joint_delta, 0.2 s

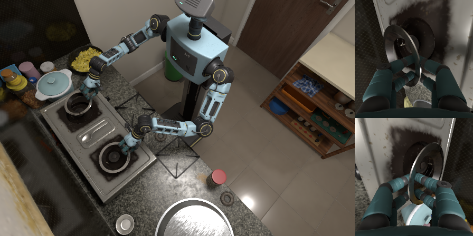R joints 27 37 -20 103 31 -78 23, 599 -280 1009, 60 2 -80, 80 2 60, 0, tips 19 -5 128, 19 7 129, -19 7 128, -19 -5 128. L joints 41 22 -38 92 24 -79 29, 630 136 1011, 60 -9 -80, -79 12 -60, 0, tips 19 7 128, 19 -6 128, -19 -5 127, -19 8 128. Torso joints 789. Base. Camera 699 511 2038, -35 -29 -89, -74 67 7

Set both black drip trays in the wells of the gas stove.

R547452464423463518507500t500524484i500464470m500465472r500535472 L501473480473482518505500t500475483i500534474m500533474r500463469
